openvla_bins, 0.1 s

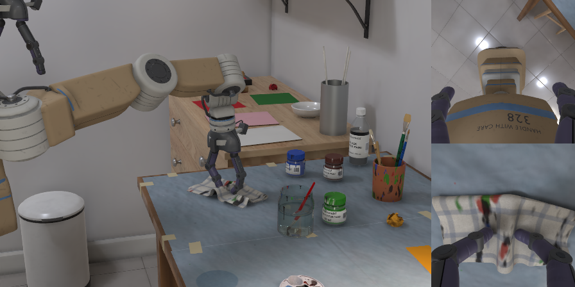R 26 102 1564, 6 93 36, 74 20 -64, 28, tips 0 -22 146, 0 23 146. L -431 -169 1407, 1 95 31, 86 15 -48, 126, tips 0 75 146, 0 -74 147. Camera 1359, -1 -95 -31

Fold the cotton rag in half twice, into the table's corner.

128 128 128 128 128 128 40 128 129 128 128 127 128 128 128 128 128 128 128 255 128 128 128 128 128 128
